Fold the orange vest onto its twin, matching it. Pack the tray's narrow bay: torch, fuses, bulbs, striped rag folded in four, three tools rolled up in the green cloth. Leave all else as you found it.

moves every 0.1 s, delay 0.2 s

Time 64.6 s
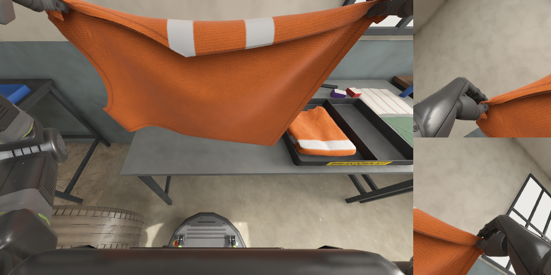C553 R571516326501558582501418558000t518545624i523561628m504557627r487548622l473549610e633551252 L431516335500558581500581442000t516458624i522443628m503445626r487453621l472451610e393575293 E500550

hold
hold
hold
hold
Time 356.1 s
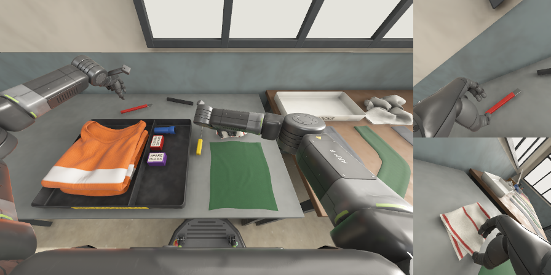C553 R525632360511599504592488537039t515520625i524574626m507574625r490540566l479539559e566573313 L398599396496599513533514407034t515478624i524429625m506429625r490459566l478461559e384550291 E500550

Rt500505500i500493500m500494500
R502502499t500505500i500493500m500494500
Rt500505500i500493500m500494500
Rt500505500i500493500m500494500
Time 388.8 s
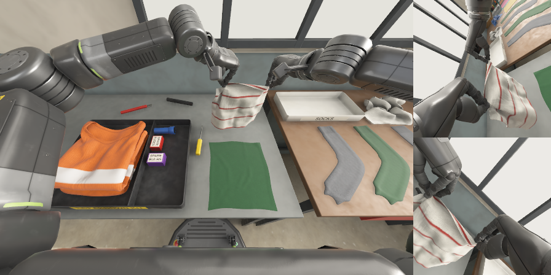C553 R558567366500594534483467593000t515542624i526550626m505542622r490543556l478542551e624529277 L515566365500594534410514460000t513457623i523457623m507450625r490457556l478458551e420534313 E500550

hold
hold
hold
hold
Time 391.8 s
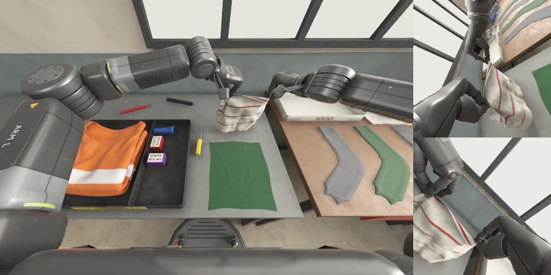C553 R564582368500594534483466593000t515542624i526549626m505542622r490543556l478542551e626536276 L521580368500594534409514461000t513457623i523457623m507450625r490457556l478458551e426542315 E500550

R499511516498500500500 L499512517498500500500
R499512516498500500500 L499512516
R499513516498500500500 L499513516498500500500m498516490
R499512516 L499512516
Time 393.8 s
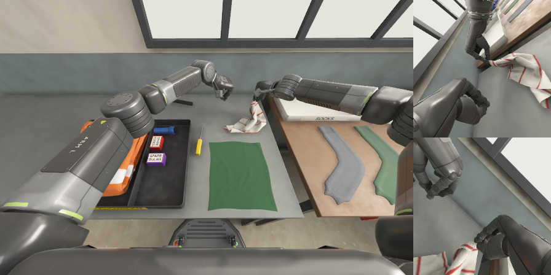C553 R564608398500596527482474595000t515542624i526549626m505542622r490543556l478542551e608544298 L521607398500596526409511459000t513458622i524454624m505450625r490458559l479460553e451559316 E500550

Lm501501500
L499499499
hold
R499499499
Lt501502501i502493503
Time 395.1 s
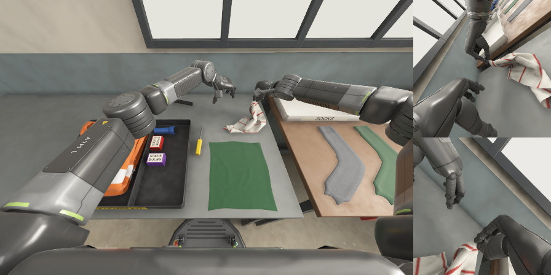C553 R564609399500596527482474595000t515542624i526549626m505542622r490543556l478542551e608545298 L521607399500596526409511460094t515510623i525402627m504399627r486411624l477425609e452559316 E500550

R498496498 L497497498499499500500t500494502i498505501m500504499r500503499l499504502
R498492496e500494500 L495496497498498499500t500489502i499510500m500511500r500511500
R496486493502499500500e504492496 L491494495497497498500t500485501m500511500r500512500l500505503
R495480491503499500500 L488493494495496497500t500488500i500506498m500512500r500511500l500506502
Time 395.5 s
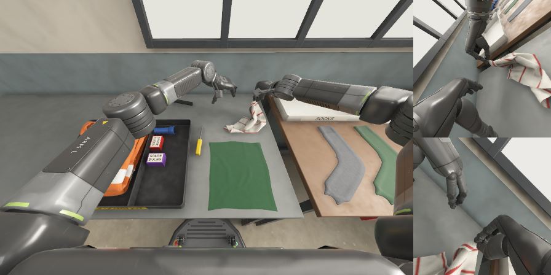C553 R564608398500596526482474595000t515542624i526549626m505542622r490543556l478542551e608544298 L521607399500597526409511459096t515512623i522400626m504395625r487396622l472399604e452559316 E500550

R494474488503499500500 L484490493494494497500t500491499i500507499m500511499r500511500l500510502
R493468486504498500500 L482489491492493496500t500489500i500512500m500512500r500512500l500513501
R491466485505498501500 L479488490491492495500t500488500i500513500m500512500r500510500l500509500e476492501
R491465485505498501500 L479487490490491494500t500494500i500502500m500501500r500503500l500501499e476492500
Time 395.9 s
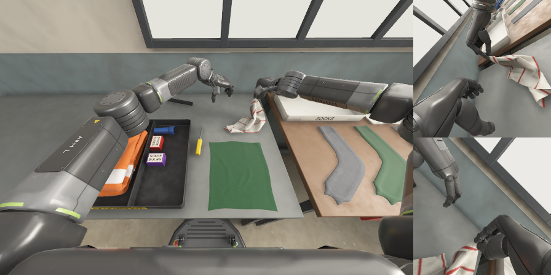C553 R562600395499595530481470594000t515542624i526549626m505542622r490543556l478542551e612540294 L516604396502598519413511452066t515494624i521413625m504413625r487415622l473414610e443557317 E500550

R491466484504498501500 L479487490490491494500t501484498i500506499m500503499r500502500l500500499
R491464484505497501500 L480489489489491494500t500499500i500502500m500503500
R490465484505497501500 L480488489489490493500t500494500i500505500m500504500
R490466484505498501500e506487489 L481489488489490492500t500505501i500500501
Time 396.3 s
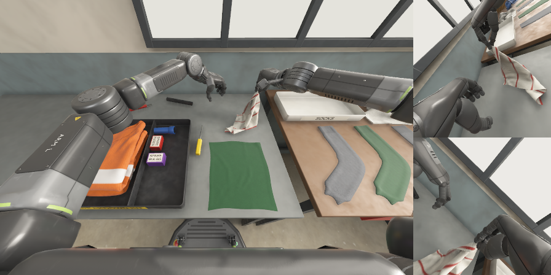C553 R559588390498593536479465591000t515542624i525549625m505542622r490543556l478542551e615537291 L510600393507599508419511442048t515482624i521421625m504419625r487421622l473419610e436555317 E500550

R489466484504498501500 L482489489489490491500m500501500
R490467484504498501500 L483490489489490490500i500499500
R490468484504497501500 L484490489489490490500
R490470485504497502500 L484492488489490490500
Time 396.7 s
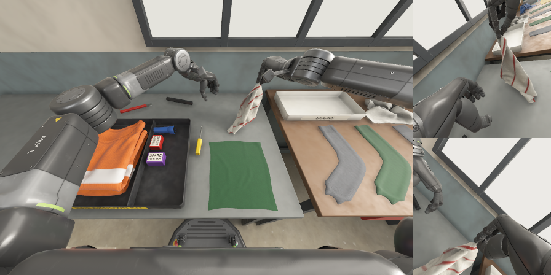C553 R555574384495591542477458588000t515542624i525549625m505542622r490543556l478542551e618532286 L503596388518598495429509430044t515482625i521423626m504423625r487422622l473420609e426554315 E500550

R490471485504498502500 L485492488489490490500
R490472486503498502500 L486493489490490489500
R489472486503497502500 L487493489490490489500e479503490
R490473487503497502500 L487493489491490488500
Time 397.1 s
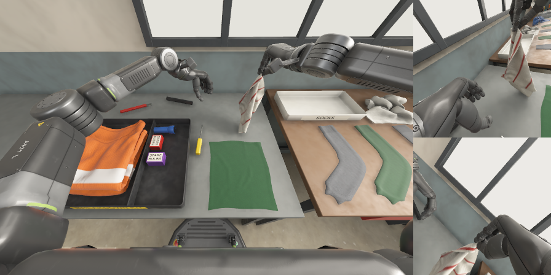C553 R552562379491588547475453585000t515542624i525549625m505542622r490543556l478542551e621530282 L498592383532593484441507420045t515483625i521423625m504423625r487422622l473420609e417556312 E500550

R490474487503497502500 L488493488491490488500
R491477487503498502500 L489496488491490488500
R491477488503498502500 L490495489492490488500
R491478489503498502500 L490495489493490487500
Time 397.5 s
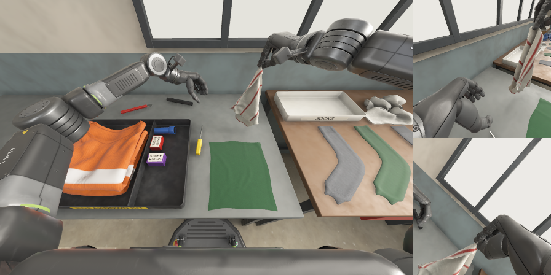C553 R548551374487585550473448581000t515542624i525549625m505542622r490543556l478542551e622527279 L493590379552583478455504411045t515483625i521423625m504423625r487422622l473420609e406559307 E500550

R492480490502497502500 L492495490493491488500
R492483490502498502500e500493496 L493497491494492489500
R494487492502498502500 L496497492496494492500
R495490495 L497499493497495494500
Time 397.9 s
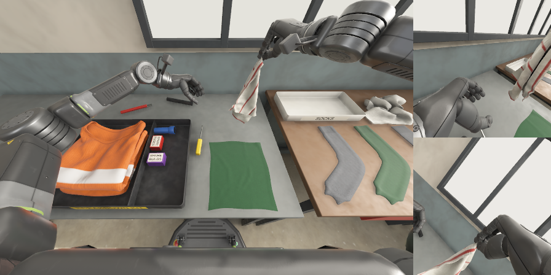C553 R544543370483583553472445578000t515542624i525549625m505542622r490543556l478542551e623525278 L490588375567571478468501405045t515483625i521423625m504423625r487422622l473420609e399562302 E500550

R497494497 L498498496498497496500
hold
hold
hold
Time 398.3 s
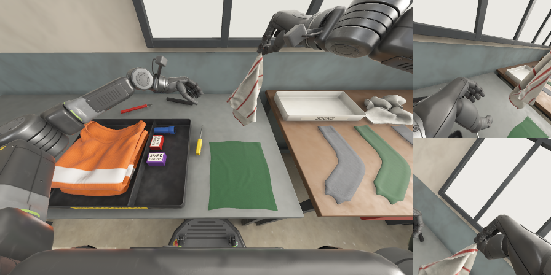C553 R543540368481582554472443577000t515542624i525549625m505542622r490543556l478542551e623524277 L490588373574565480474500403045t515483625i521423625m504423625r487422622l473420609e396563300 E500550

hold
hold
L501499498
hold
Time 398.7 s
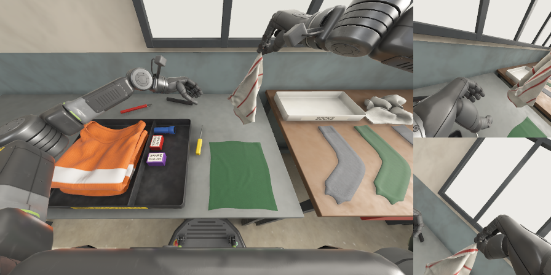C553 R543540368481582554472443577000t515542624i525549625m505542622r490543556l478542551e623524277 L490587373574564480474500403045t515483625i521423625m504423625r487422622l473420609e396564300 E500550

hold
hold
hold
hold
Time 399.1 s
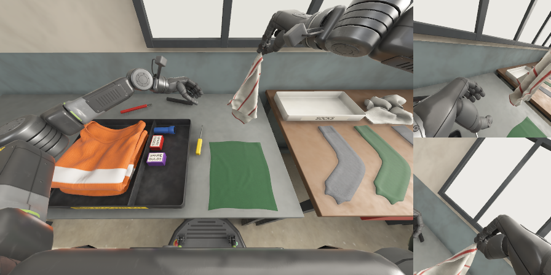C553 R543540368481582554472443577000t515542624i525549625m505542622r490543556l478542551e623524277 L490588373574564480474500403045t515483625i521423625m504423625r487422622l473420609e396564300 E500550

hold
hold
hold
hold
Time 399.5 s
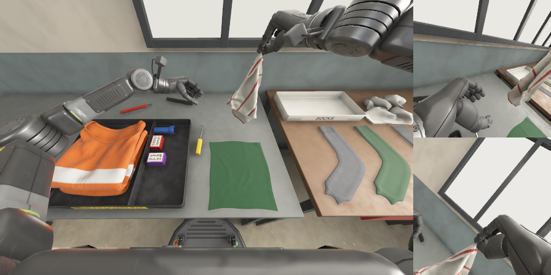C553 R543540368481582554472443577000t515542624i525549625m505542622r490543556l478542551e623524277 L490588373574564480474500403045t515483625i521423625m504423625r487422622l473420609e396564300 E500550

hold
hold
hold
hold
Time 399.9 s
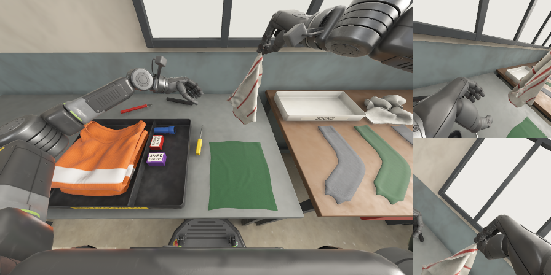C553 R543540368481582554472443577000t515542624i525549625m505542622r490543556l478542551e623524277 L490588373574564480474500403045t515483625i521423625m504423625r487422622l473420609e396564300 E500550

hold
hold
hold
hold
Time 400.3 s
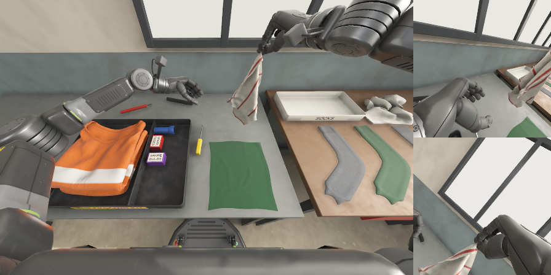C553 R543540368481582554472443577000t515542624i525549625m505542622r490543556l478542551e623524277 L490588373574564480474500403045t515483625i521423625m504423625r487422622l473420609e396564300 E500550

hold
hold
hold
hold
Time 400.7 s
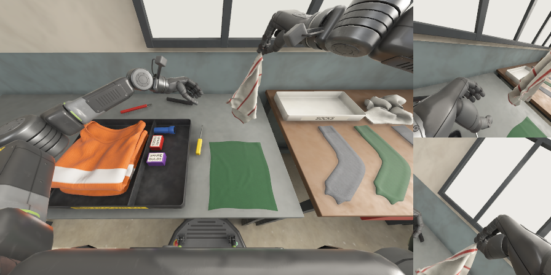C553 R543540368481582554472443577000t515542624i525549625m505542622r490543556l478542551e623524277 L490588373574564480474500403045t515483625i521423625m504423625r487422622l473420609e396564300 E500550

hold
hold
hold
hold
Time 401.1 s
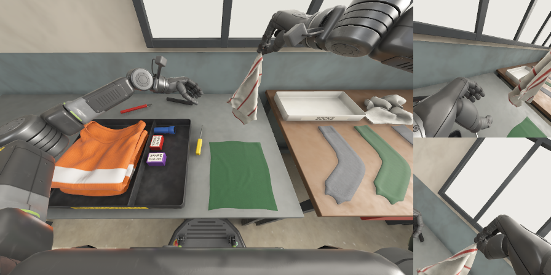C553 R543540368481582554472443577000t515542624i525549625m505542622r490543556l478542551e623524277 L490588373574564480474500403045t515483625i521423625m504423625r487422622l473420609e396564300 E500550

hold
hold
hold
hold
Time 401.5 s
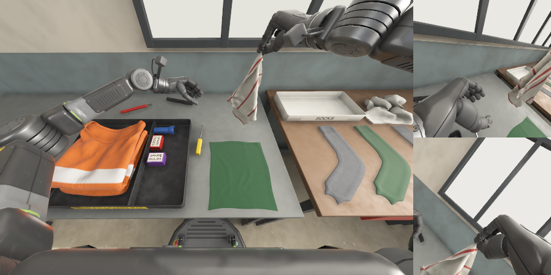C553 R543540368481582554472443577000t515542624i525549625m505542622r490543556l478542551e623524277 L490588373574564480474500403045t515483625i521423625m504423625r487422622l473420609e396564300 E500550

hold
hold
hold
hold
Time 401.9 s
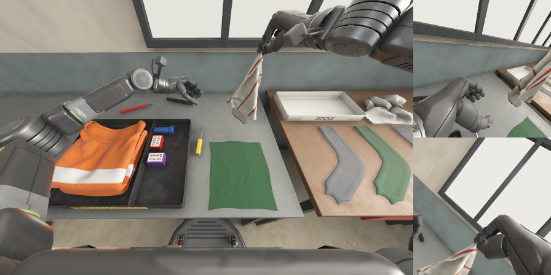C553 R543540368481582554472443577000t515542624i525549625m505542622r490543556l478542551e623524277 L490588373574564480474500403045t515483625i521423625m504423625r487422622l473420609e396564300 E500550

hold
hold
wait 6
L503497498500499499500t500496500i500503500m500503500r500504500l500504500
L507495497500497497500i500502500m500501500r500505500l500505500
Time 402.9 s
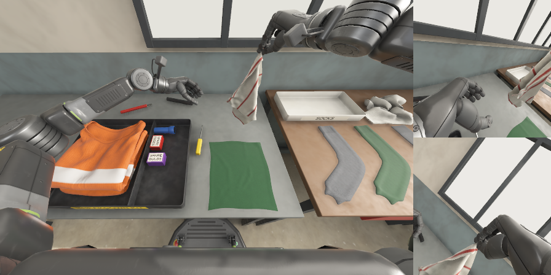C553 R543540368481582554472443577000t515542624i525549625m505542622r490543556l478542551e623524277 L490588373574564480474500403045t515483625i521423625m504423625r487422622l473420609e396564300 E500550

L511492495500495496500t501484497i500508499m500503499
L515491494499494495500t500499500i500501500m500500501e500494501
L520491492499492494500t500489498i500506499m500504500e501491502
L525491492499491493500t499506501i500499501m500502501e504492504
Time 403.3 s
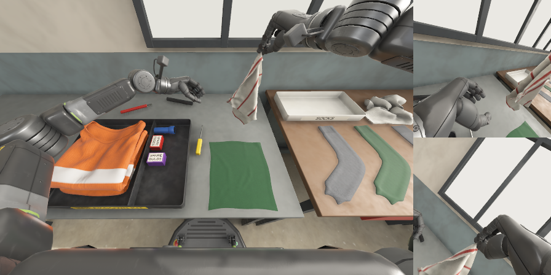C553 R543540368481582554472443577000t515542624i525549625m505542622r490543556l478542551e623524277 L493586372577561483479500402031t516473623i521429625m504426625r487427622l473425609e396563300 E500550

L528493491499491492500e507497506
L529494492499492493500
L529497493499494494500i500499500
L529499495500494495500
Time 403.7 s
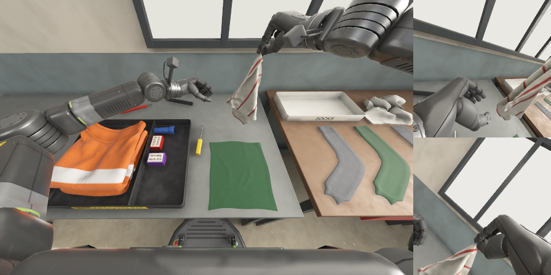C553 R543541368481582553472443577000t515542624i525549625m505542622r490543556l478542551e623525278 L505583370585553493491500400035t515478624i521428626m504427626r487427622l473425609e398561302 E500550

L528503496500495496500
L527506497500496497500
L524507497500497498500
L519509498
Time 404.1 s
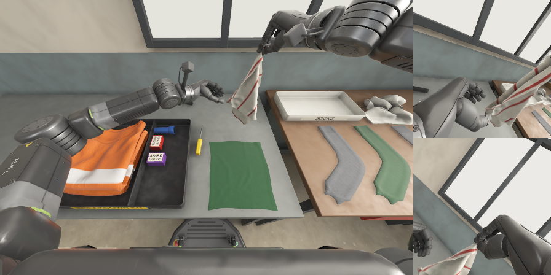C553 R543540368481582554472443577000t515542624i525549625m505542622r490543556l478542551e623524277 L515583368588548498497500400036t515479624i521428626m504427626r487427622l473425609e404567304 E500550

L513507499500498499500
L509505499
L505502498
Le501498501
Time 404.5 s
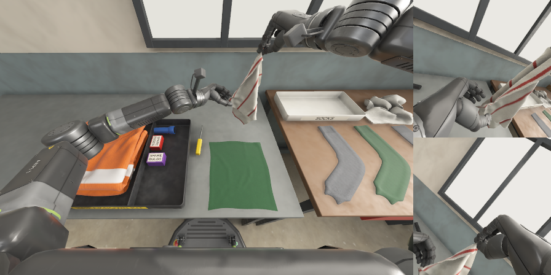C553 R543540368481582554472443577000t515542624i525549625m505542622r490543556l478542551e622524277 L523586368588547500500500400036t515479624i521428626m504427626r487427622l473425609e411574306 E500550

L499499499
hold
hold
hold
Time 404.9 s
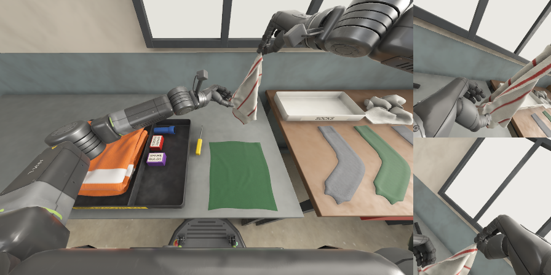C553 R543540368481582554472443577000t515542624i525549625m505542622r490543556l478542551e622524277 L524587368588547500500500400036t515479624i521428626m504427626r487427622l473425609e412574306 E500550

hold
L498498499
hold
hold
L499499499
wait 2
Lt500495500i500506500m500506500r500506500l500505500
hold
Lt500495500i500506500m500506500r500506500l500505500
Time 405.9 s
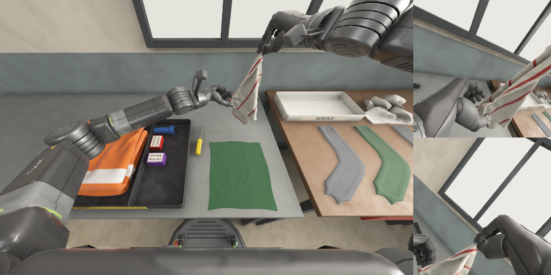C553 R543540368481582554472443577000t515542624i525549625m505542622r490543556l478542551e622524277 L524587368588547500500500400036t515479624i521428626m504427626r487427622l473425609e412574306 E500550

Lt500496500i500506500m500506500r500506500l500505500
Lt500496500i500506500m500506500r500506500l500505500
Lt500496500i500507499m500506499r500506500l500505500
Lt500496500i500507499m500506499r500506500l500505500
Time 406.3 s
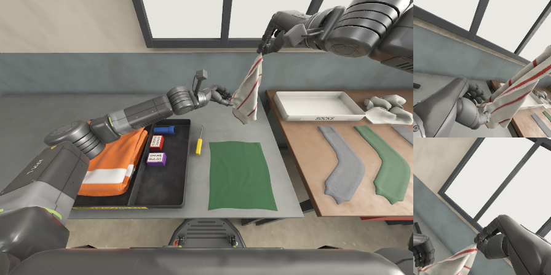C553 R543540368481582554472443577000t515542624i525549625m505542622r490543556l478542551e622524277 L524587368588547500500500400023t515473624i521435626m504435626r487435622l472432609e412574306 E500550

Lt500496500i500506500m500506500r500506500l500505500
Lt500495500m500505500r500506500l500505500
Lt500495500i500505500m500505500r500506500l500505500
Lt500495500i500506500m500505500r500506499l500505500
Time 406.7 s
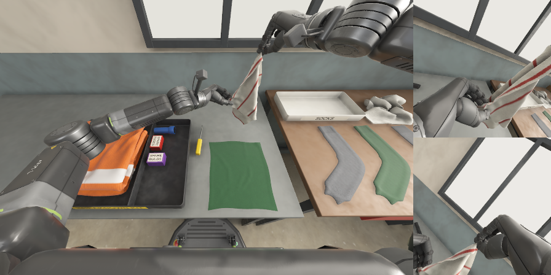C553 R543540368481582554472443577000t515542624i525549625m505542622r490543556l478542551e622524277 L524587368588547500500500400010t515468624i521444625m504443625r487443622l472438609e412574306 E500550

Lt500495500i500506500m500505500r500506499l500505500
Lt500495500i500506499m500505500r500505500l500505500
Lt500494500m500504500l500505500
Lt500492499l501505500
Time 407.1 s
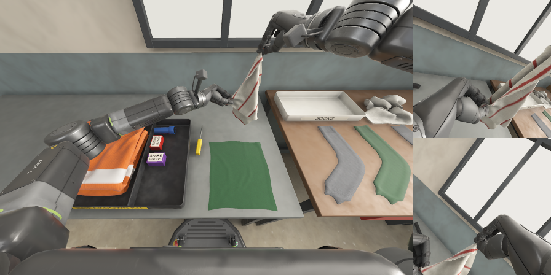C553 R543540368481582554472443577000t515542624i525549625m505542622r490543556l478542551e622524277 L524587368588547500500500400000t515463625i521449626m504449626r487450621l472445609e412574306 E500550

Lt501487496i499506498m500504498
Lt504470487i498516493m501509495
Lt507457474i496525487m502514492
Lt508454470i497528485m502515491
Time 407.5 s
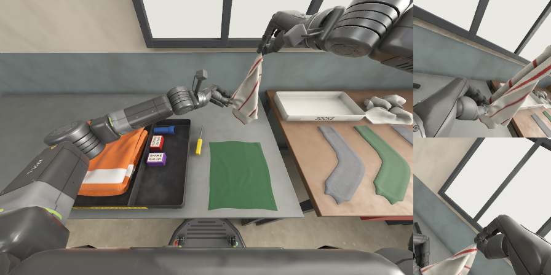C553 R543540368481582554472443577000t515542624i525549625m505542622r490543556l478542551e622524277 L524587368588547500500500400000t514461626i522449626m504451627r487453622l472451609e412574306 E500550

hold
hold
Lt508455471
hold
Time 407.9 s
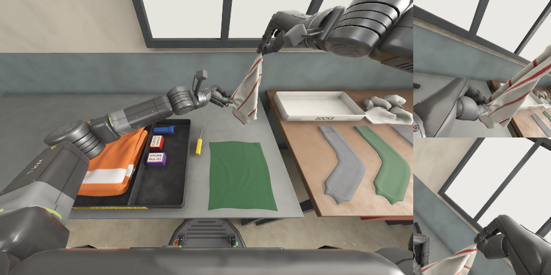C553 R543540368481582554472443577000t515542624i525549625m505542622r490543556l478542551e622524277 L524587368588547500500500400000t515458624i522450626m503453626r487453622l473451609e412574306 E500550

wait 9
R501499498 L498498499501500501500
R503501497499501500500 L496497498502501503500
R506502497 L494496497502501505500
R508503497498501499500 L493496497503501507500
R510506496498502499500 L492495497504501508500
R511507495497503499500 L491493496504501509500
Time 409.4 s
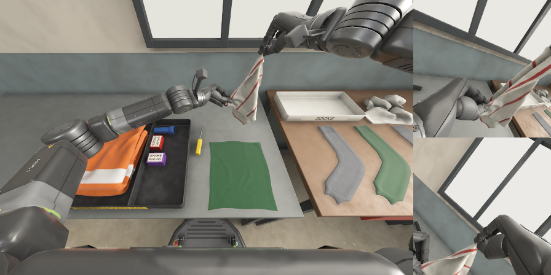C553 R545541368481583553473444578000t515542624i525549625m505542622r490543556l478542551e624525276 L522586368586551501499502400000t515458624i522450626m503453626r487453622l473451609e411571307 E500550

R512509495497503499500 L490492495504501510500
R512509496497502499500 L491491495505501511500
R511510496497502499500 L492491495505502511500
R510510496497503499500 L493491496505501510500
